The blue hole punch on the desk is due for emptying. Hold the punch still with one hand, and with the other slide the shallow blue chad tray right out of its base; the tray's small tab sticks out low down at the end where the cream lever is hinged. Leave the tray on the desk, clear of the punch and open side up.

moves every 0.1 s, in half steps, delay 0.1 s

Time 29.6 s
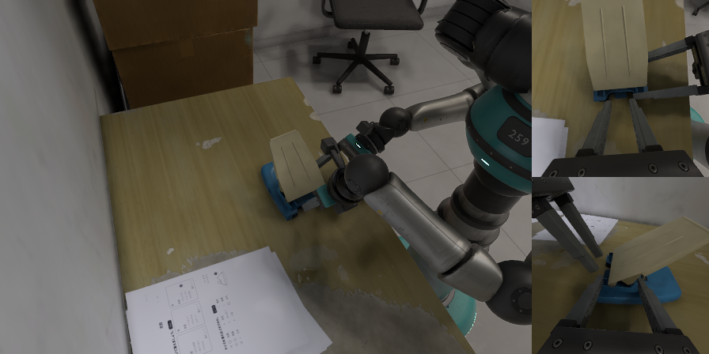C551 R530674385423546456450499587061e641634427 L530669369478590539587500550032e593630304

hold
hold
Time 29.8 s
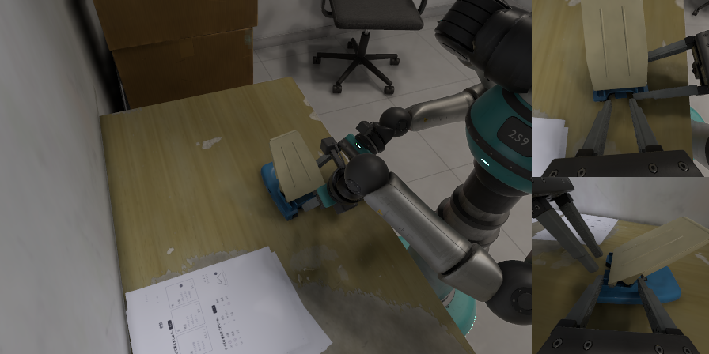C551 R530674385423546456450499587061e641634427 L530669369478590539587500550032e593630304

hold
hold
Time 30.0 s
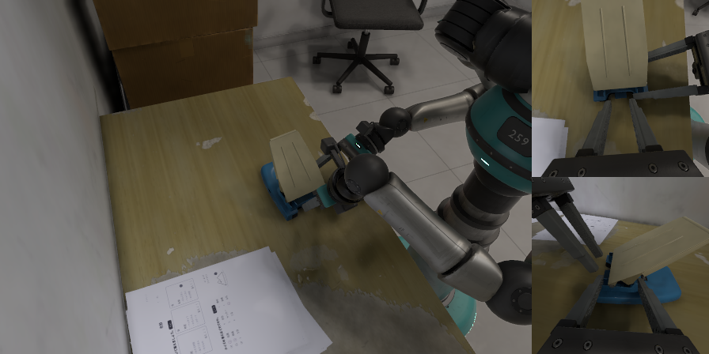C551 R530674385423546456450499587061e641634427 L530669369478590539587500550032e593630304

hold
hold
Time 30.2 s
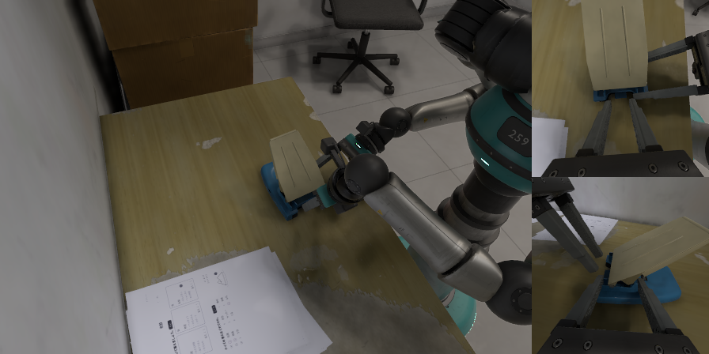C551 R530674385423546456450499587061e641634427 L530669369478590539587500550032e593630304

hold
hold
